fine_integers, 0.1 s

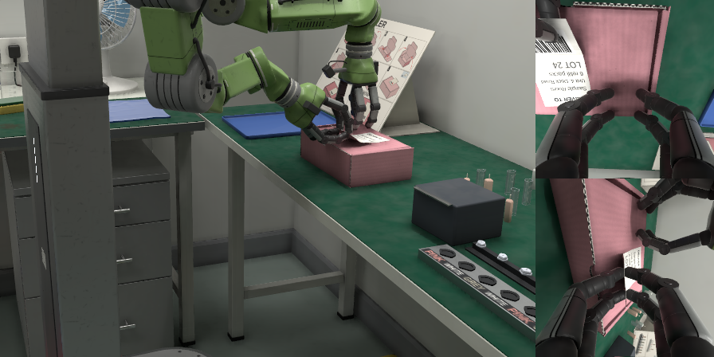R 457 -33 849, 82 1 -57, 57 1 82, 0, tips 18 -7 144, 18 6 145, -18 7 145, -18 -5 144. L 551 59 841, 2 0 -100, 0 100 0, 29, tips 19 22 147, 18 -22 147, -18 -23 147, -18 22 147. Base. Camera -348 -1409 1281, 40 86 -32, 91 -41 2
45729,-3323,84947,16334,16569,8578,0,1842,-670,14370,1842,640,14491,-1842,738,14497,-1842,-505,14424,55055,5873,84061,44,31188,46,2893,1852,2248,14668,1842,-2244,14668,-1842,-2258,14680,-1842,2236,14669,0,0,0

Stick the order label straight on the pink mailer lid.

45826,-3330,85360,16332,16567,8572,0,1842,-269,14226,1792,340,14388,-1892,138,14289,-1942,202,14054,55018,5931,83290,37,31167,-2,2904,1852,2244,14697,1842,-2210,14678,-1842,-2239,14692,-1842,2268,14678,11,-2,-2
